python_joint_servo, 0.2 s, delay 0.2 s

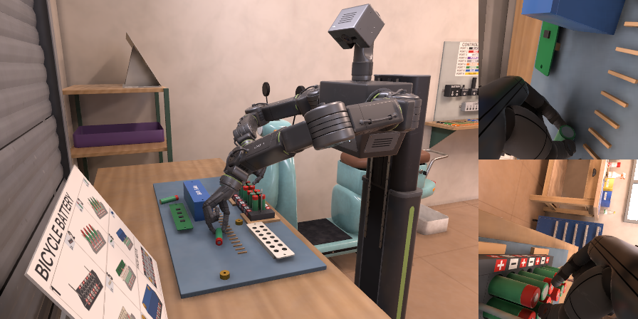R joints 63 56 -81 123 100 -34 -98, 425 -45 93, 57 47 -67, -64 76 -1, 13, tips 12 21 104, 13 56 106, 6 38 53, -9 36 47, -18 35 43. L joints 92 25 -117 92 49 -70 58, 584 142 28, -1 50 -87, -96 23 14, 5, tips 12 -26 104, 13 -51 105, 6 -37 58, -8 -34 52, -17 -33 47. Torso joints 716. Base. Camera 791 997 461, -29 -92 -26, -95 30 -1
right.servo_j([1.099, 0.981, -1.415, 2.139, 1.739, -0.599, -1.713])
right.gripper.move(0.013)
right.move_thumb(0.012, 0.021, 0.104)
right.move_index(0.013, 0.056, 0.106)
right.move_middle(0.006, 0.038, 0.053)
right.move_ring(-0.009, 0.036, 0.047)
right.move_little(-0.018, 0.035, 0.043)
left.servo_j([1.598, 0.434, -2.038, 1.600, 0.847, -1.228, 1.016])
left.gripper.move(0.005)
left.move_thumb(0.012, -0.026, 0.104)
left.move_index(0.013, -0.051, 0.105)
left.move_middle(0.006, -0.037, 0.058)
left.move_ring(-0.008, -0.034, 0.052)
left.move_little(-0.017, -0.033, 0.047)
torso.move(0.716)
base.move(0.000, 0.000, 0.000)

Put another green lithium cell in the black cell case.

right.servo_j([1.207, 1.055, -1.412, 2.261, 1.518, -0.629, -1.239])
right.move_thumb(0.012, 0.022, 0.104)
right.move_index(0.013, 0.057, 0.106)
right.move_middle(0.005, 0.037, 0.059)
right.move_ring(-0.009, 0.034, 0.052)
right.move_little(-0.018, 0.034, 0.046)
left.servo_j([1.650, 0.666, -1.876, 1.815, 1.077, -0.999, 0.981])
left.gripper.move(0.000)
left.move_thumb(0.014, -0.041, 0.099)
left.move_index(0.016, -0.036, 0.100)
left.move_middle(0.006, -0.037, 0.054)
left.move_ring(-0.008, -0.034, 0.049)
left.move_little(-0.018, -0.034, 0.044)
torso.move(0.717)
